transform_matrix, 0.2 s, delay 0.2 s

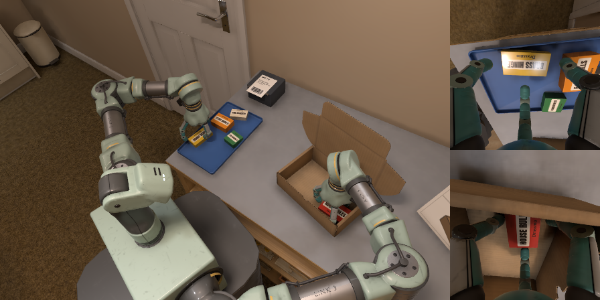R 510 -121 19, 0 0 -100, -93 36 0, 78, tips 0 -47 146, 41 23 147, -41 23 147. L 364 398 54, 0 0 -100, 79 62 0, 86, tips 0 70 147, 58 -33 147, -13 -8 147. Base. Camera 62 -367 978, 27 55 -79, 79 -59 -14
right matrix: -0.359 -0.933 0.002 0.510 -0.933 0.359 -0.001 -0.121 0.000 -0.002 -1.000 0.019; gripper: 0.078; thumb: 0.000 -0.047 0.146; index: 0.041 0.023 0.147; middle: -0.041 0.023 0.147
left matrix: -0.615 0.788 -0.001 0.364 0.788 0.615 0.002 0.398 0.002 0.000 -1.000 0.054; gripper: 0.086; thumb: 0.000 0.070 0.147; index: 0.058 -0.033 0.147; middle: -0.013 -0.008 0.147
base: 0.000 0.000 0.000

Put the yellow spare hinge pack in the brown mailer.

right matrix: -0.359 -0.933 0.002 0.511 -0.933 0.359 -0.001 -0.121 0.000 -0.002 -1.000 0.019; gripper: 0.068; thumb: 0.000 -0.042 0.144; index: 0.037 0.021 0.145; middle: -0.036 0.021 0.144
left matrix: -0.615 0.788 -0.001 0.363 0.788 0.615 0.001 0.397 0.002 0.000 -1.000 0.040; thumb: 0.000 0.071 0.146; index: 0.058 -0.033 0.146; middle: -0.013 -0.007 0.146
